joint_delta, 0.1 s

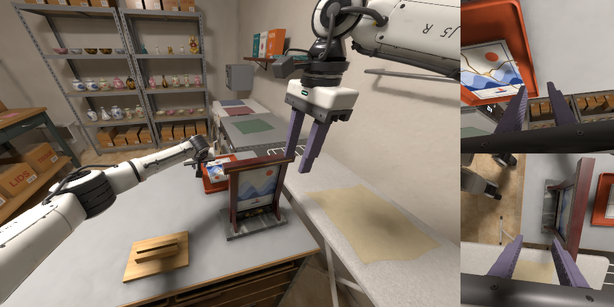R joints 117 23 -91 80 -67 103 -51, 477 -104 334, 0 0 -100, 94 34 0, 55. L joints 74 22 -77 58 39 -69 67, 736 247 79, 57 26 -78, -41 91 0, 38. Torso joints 397. Base. Head 8 33. Camera 158 12 546, 83 12 -55, 14 -99 0

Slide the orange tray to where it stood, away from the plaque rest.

R501499500500500500500500 L516564519597517446497506 E499500
